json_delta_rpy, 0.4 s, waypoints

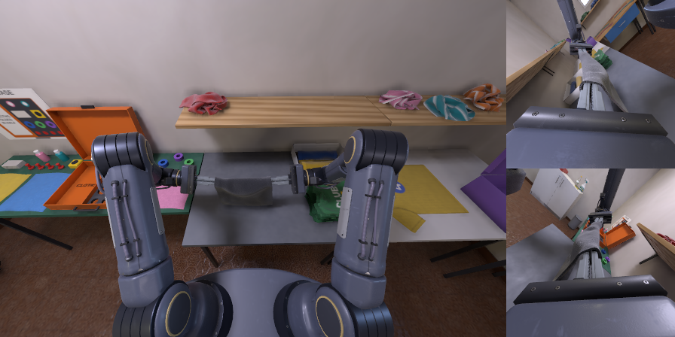R 470 -79 231, 0 99 -17, 63 13 76, 4. L 470 163 231, 1 -99 -16, -63 12 -77, 4. Base. Head 0 48. Camera 50 0 774, 67 0 -74, 0 -100 0

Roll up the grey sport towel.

{"right": {"position": {"x": -72.9, "y": -2.4, "z": -117.3}, "rotation": {"roll": -11.1, "pitch": 16.0, "yaw": -5.7}, "grip": 0.00}, "left": {"position": {"x": -73.0, "y": -3.2, "z": -117.1}, "rotation": {"roll": 11.1, "pitch": 16.6, "yaw": 5.7}, "grip": 0.00}, "base": {"forward": 0.2, "left": 0.0, "turn_left": 0.0}, "head": {"pan": 0.1, "tilt": 0.0}}
